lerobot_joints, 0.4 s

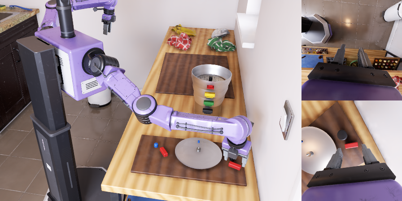R joints 152 109 54 43 45 108 -110, 261 -814 67, 33 9 -94, 26 -97 0, 60. L joints 118 57 70 90 -34 -129 16, 519 363 233, -8 15 -98, 87 50 1, 40. Torso joints 733. Base. Camera -587 -1227 871, 59 62 -52, 73 -69 0
{"right_j1.pos": 151.9, "right_j2.pos": 109.3, "right_j3.pos": 54.4, "right_j4.pos": 43.3, "right_j5.pos": 45.4, "right_j6.pos": 107.7, "right_j7.pos": -109.5, "right_grip.pos": 64, "left_j1.pos": 118.4, "left_j2.pos": 57.1, "left_j3.pos": 69.8, "left_j4.pos": 89.5, "left_j5.pos": -34.2, "left_j6.pos": -128.8, "left_j7.pos": 15.6, "left_grip.pos": 43, "t1.pos": 733.1, "forward.pos": 0.0, "left.pos": 0.0, "turn_left.pos": 0.0}

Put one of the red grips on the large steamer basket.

{"right_j1.pos": 154.9, "right_j2.pos": 109.9, "right_j3.pos": 47.3, "right_j4.pos": 41.9, "right_j5.pos": 50.4, "right_j6.pos": 102.3, "right_j7.pos": -107.6, "right_grip.pos": 64, "left_j1.pos": 118.4, "left_j2.pos": 57.2, "left_j3.pos": 69.8, "left_j4.pos": 89.6, "left_j5.pos": -34.3, "left_j6.pos": -128.7, "left_j7.pos": 15.5, "left_grip.pos": 43, "t1.pos": 733.9, "forward.pos": 0.0, "left.pos": 0.0, "turn_left.pos": 0.0}
